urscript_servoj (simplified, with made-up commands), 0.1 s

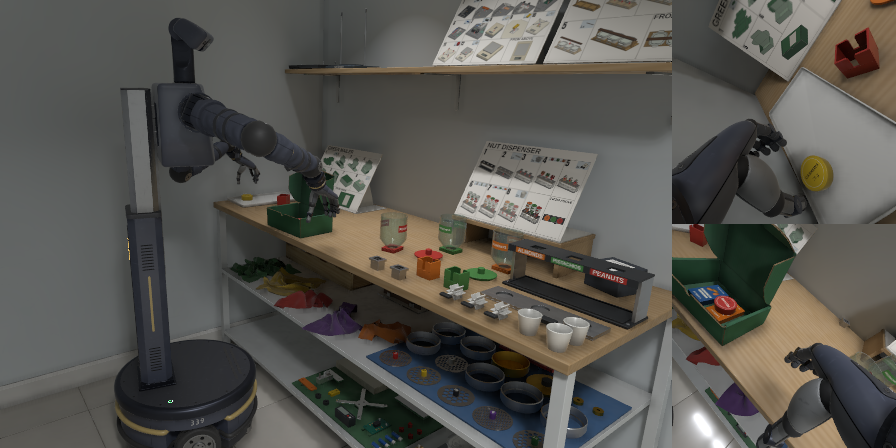R joints 65 75 -92 117 70 -33 15, 447 -252 908, -8 11 -99, 83 56 0, 96, tips 15 -12 123, 21 106 124, 4 106 126, -12 107 122, -28 103 103. L joints -5 30 42 96 33 -72 -33, 401 621 878, -3 26 -97, -99 -10 0, 71, tips 15 -4 124, 21 -90 125, 4 -90 125, -12 -91 122, -27 -89 109. Torso joints 756. Base. Camera -178 -1884 1354, 38 89 -26, 92 -39 2
right: servoj([1.1363, 1.3023, -1.6035, 2.0375, 1.2241, -0.5676, 0.2664])
right: rq_move(0)
right: set_thumb([0.015, -0.012, 0.123])
right: set_index([0.021, 0.106, 0.124])
right: set_middle([0.004, 0.106, 0.126])
right: set_ring([-0.012, 0.107, 0.122])
right: set_little([-0.028, 0.103, 0.103])
left: servoj([-0.0833, 0.5217, 0.7327, 1.6755, 0.5815, -1.2609, -0.5818])
left: rq_move(65)
left: set_thumb([0.015, -0.004, 0.124])
left: set_index([0.021, -0.090, 0.125])
left: set_middle([0.004, -0.090, 0.125])
left: set_ring([-0.012, -0.091, 0.122])
left: set_little([-0.027, -0.089, 0.109])
set_torso([0.756])
set_base([0.000, 0.000, 0.0000])

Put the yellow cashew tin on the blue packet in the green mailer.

right: set_index([0.021, 0.105, 0.124])
right: set_little([-0.028, 0.105, 0.103])
left: servoj([-0.0887, 0.5003, 0.7177, 1.5898, 0.5834, -1.1681, -0.6270])
left: rq_move(66)
left: set_thumb([0.015, -0.003, 0.124])
left: set_little([-0.027, -0.092, 0.108])
set_base([0.000, 0.000, 0.0002])
